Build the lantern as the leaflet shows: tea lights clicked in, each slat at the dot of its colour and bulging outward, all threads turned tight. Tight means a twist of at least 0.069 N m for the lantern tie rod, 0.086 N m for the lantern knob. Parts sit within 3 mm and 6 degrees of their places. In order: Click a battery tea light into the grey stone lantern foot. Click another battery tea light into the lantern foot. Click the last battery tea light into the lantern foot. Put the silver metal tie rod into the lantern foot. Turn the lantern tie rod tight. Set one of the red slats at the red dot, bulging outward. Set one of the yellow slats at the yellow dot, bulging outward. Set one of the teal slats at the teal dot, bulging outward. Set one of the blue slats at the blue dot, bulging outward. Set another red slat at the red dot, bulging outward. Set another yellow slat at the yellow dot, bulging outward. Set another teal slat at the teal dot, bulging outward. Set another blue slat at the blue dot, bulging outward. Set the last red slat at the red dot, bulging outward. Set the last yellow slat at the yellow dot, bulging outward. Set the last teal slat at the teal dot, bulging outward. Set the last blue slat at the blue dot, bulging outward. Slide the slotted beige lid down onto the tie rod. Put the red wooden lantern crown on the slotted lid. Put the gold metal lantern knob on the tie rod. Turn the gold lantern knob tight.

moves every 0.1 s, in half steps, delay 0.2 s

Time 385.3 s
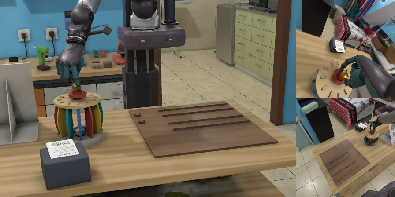C518 R443595580500600500471500404004t500533624i531558624m507545570r490541562l479540556e472490675

hold
Rt514511498i491487494
Rt514513496
Rt514514495i492486493
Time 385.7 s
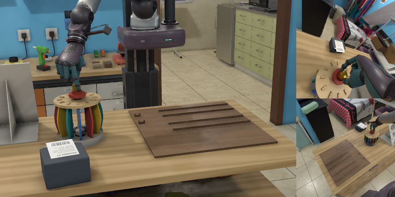C518 R442595580500600500471500404005t505531625i528558625m507545570r490541562l479540556e472490675

Rt514516494
Ri494484493
Rt511519494i495483493
Rt510520494
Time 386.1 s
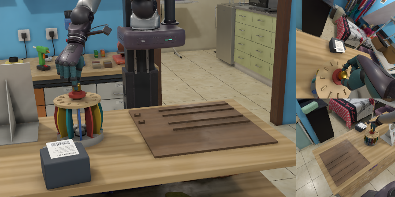C518 R442595580500600500471500404010t510528625i523561625m507545570r490541562l479540556e472490675

Rt504500500i497501500
Rt501497499i499504500
Rt500496499i500505500
Rt496497499i503503499
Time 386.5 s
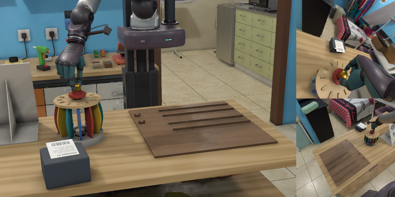C518 R442595581500600500471500404015t517525625i515564625m507545570r490541562l479540556e472490675

Rt490500500i510500500
Rt484505500i514496500
Rt485508500i514493500
Rt493509500i507491500
